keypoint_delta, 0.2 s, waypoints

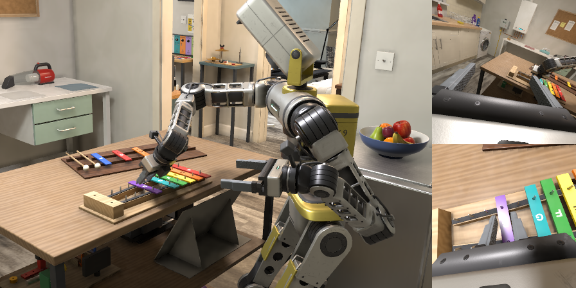R -214 586 1511, -51 76 41, 63 -1 78, 28. L 57 401 1087, -94 7 33, 32 -8 94, 110. Base. Camera 1492, 1 29 96, 100 -4 0

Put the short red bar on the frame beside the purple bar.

R489479529496499495502500502 L500500500 B500500500
